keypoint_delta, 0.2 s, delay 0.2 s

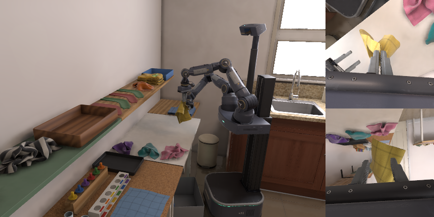R 212 726 2014, -29 37 -88, 95 -1 -32, 45. L 184 578 1871, 1 100 0, -81 0 -58, 3. Base. Camera 1670, 0 33 94, 100 -1 0

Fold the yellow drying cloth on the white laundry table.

R510494484478502515481503500 L500500500502499490497499508 B500500500
